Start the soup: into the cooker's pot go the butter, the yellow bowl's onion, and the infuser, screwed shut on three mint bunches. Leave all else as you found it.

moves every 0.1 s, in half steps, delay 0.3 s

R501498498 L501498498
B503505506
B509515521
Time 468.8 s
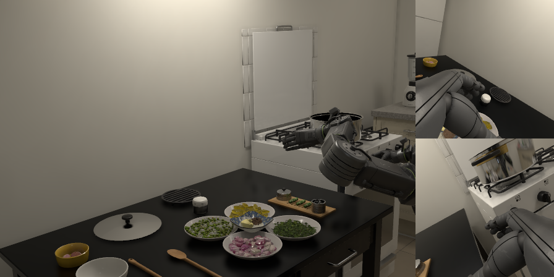C513 R672641716409541493493501600081t513490603i518589604m503590605r489590602l476588586e776655667 L577594635491549587600505508080t513510603i518411604m503411605r489410602l476412586e585584527

B515527536
R490498495 B518532543
B515528536
B509515520
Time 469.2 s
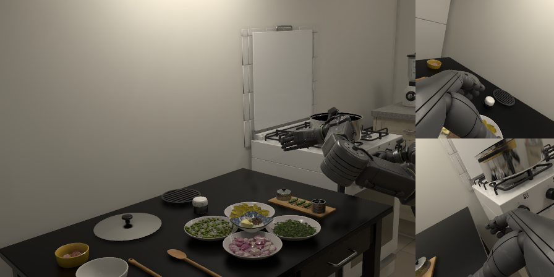C513 R663641714409541490489501599081t513490603i518589604m503590605r489590602l476588586e771655668 L573593630487549586599505512080t513510603i518411604m503411605r489410602l476412586e583584524

B507510514
B512516524
B519527539
B522529542
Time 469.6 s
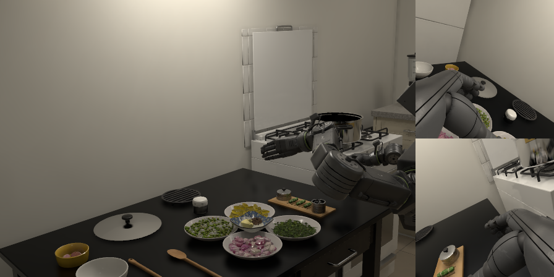C513 R639641705411542482481500598081t513490603i518589604m503590605r489590602l476588586e751655670 L556595613480548585598504520080t513510603i518411604m503410605r489410602l476412586e578584508

B517523532
L504498501
hold
hold
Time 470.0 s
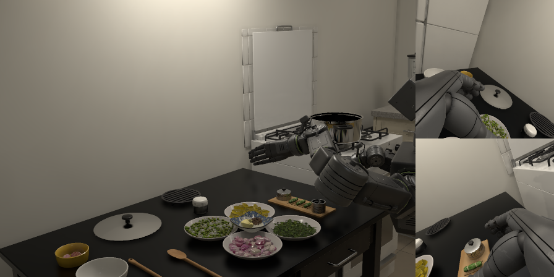C513 R614641695413542473470500596081t513490603i518589604m503590605r489590602l476588586e731655672 L540595595471549583595504531080t513510603i518411604m503410605r489410602l476412586e574584494

hold
hold
hold
hold
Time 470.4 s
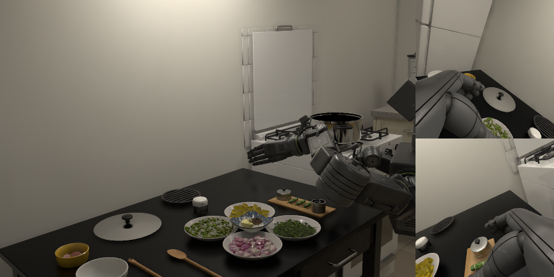C513 R614641695413541472470501595081t513490603i518589604m503590605r489590602l476588586e726655672 L542593595470549582595506531080t513510603i518411604m503410605r489410602l476412586e573583491

hold
hold
hold
hold
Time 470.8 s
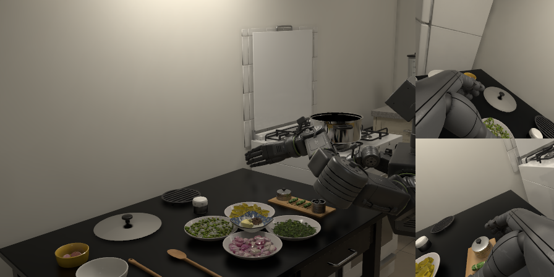C513 R612641695413541472469501595081t513490603i518589604m503590605r489590602l476588586e726655672 L540594594470549582595505531080t513510603i518411604m503410605r489410602l476412586e573584491

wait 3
Li499500500m500508500r500503501
Li497500500m500529494r500520500l501510505
Li496500500m501547476r501549484l504536503
Li496500500m502543464r502551462l506553484
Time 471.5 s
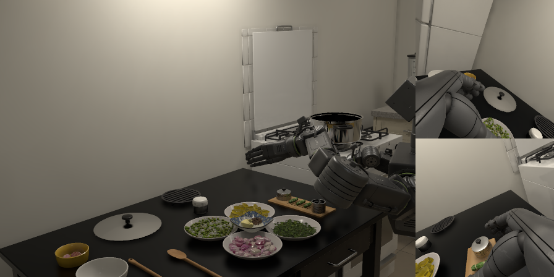C513 R613641695413541472469501595081t513490603i518589604m503590605r489590602l476588586e726655672 L540594594470549582595505531080t513510603i518411604m503410605r489410602l476412586e573584491

Lm502524467r502535457l505544462
Lm501508481r501511471l502520462
Lm500502492l501503479
Lm500501495l500499493
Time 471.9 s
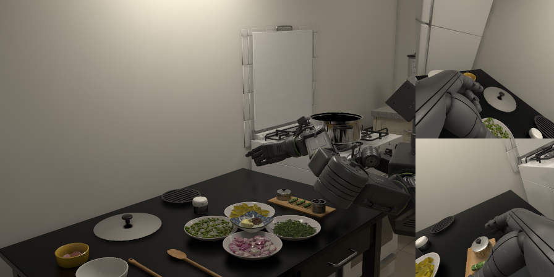C513 R613641695413541472469501595081t513490603i518589604m503590605r489590602l476588586e726655672 L540594594470549582595505531064t513510603i514411604m504456585r490456588l480447589e573584491

L500504500498500501500t500497501i500504501r500499496l500500497
L498522509491502498500t500491501i500510501m500500498
L493544519484506494500t500489501i500512501l500500499
L488574531472508491500t500488500i500509499
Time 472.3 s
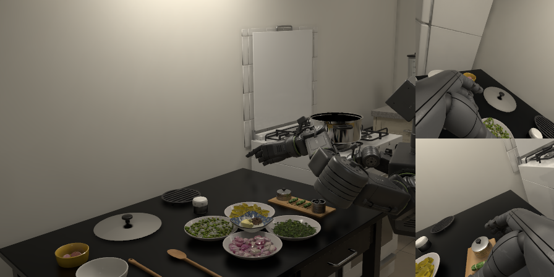C513 R613641695413541472469501595081t513490603i518589604m503590605r489590602l476588586e726655672 L540594594470549582595505531060t513511603i513412604m505464565r491467559l482468552e573584491

L483596541466510489500t500489500i500508499e472490554
L481612547459512487500t500497500i500501500e466488568
L480620552454514486500t501484499i501515499m500500498r500500498l501499499e463490580
L480626554454514486500t500497500i500503500m500499500r500500499l501500500e462496590
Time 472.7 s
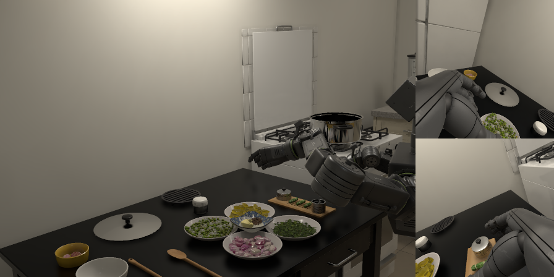C513 R613641695413541472469501595081t513490603i518589604m503590605r489590602l476588586e726655672 L539601597473556579596505529042t513500605i513425606m505464563r491466556l482468550e571584494

L480626554454514486500t500490499i500510499m500500499e464500596
L480620552457512488500t499503500i499495500m500500501r500500501e467506599
L482606545461512488500e471510594
L487584535469508493500e479510577
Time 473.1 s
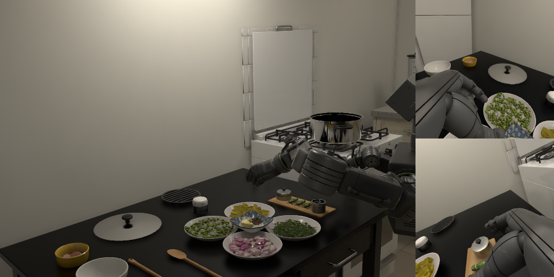C513 R613641695413541472469501595081t513490603i518589604m503590605r489590602l476588586e726655672 L536621605484575564598504520025t513487604i513436605m505464562r491466555l482467550e565582506

L492558523477506494500i500498500
L495532512
hold
L500504500
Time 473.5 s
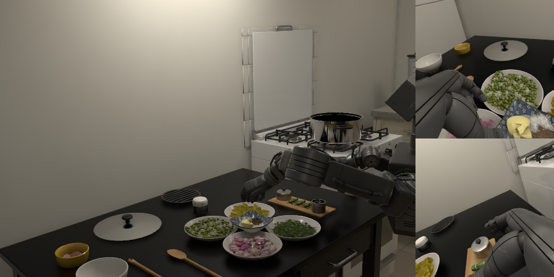C513 R612641695413541472469501595081t513490603i518589604m503590605r489590602l476588586e726655672 L533640612493589546599501513029t513490604i512432605m505464562r491466556l483468550e560583522

hold
hold
hold
hold
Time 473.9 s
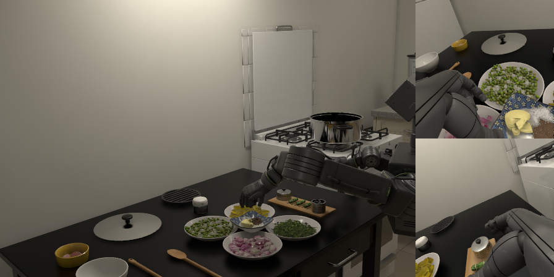C513 R613641695413541472469501595081t513490603i518589604m503590605r489590602l476588586e726655672 L532644614495591541599500512030t512490604i513431605m505464563r491466556l483468550e559584526

L501498498
L503496495
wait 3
L495514512
L491532526
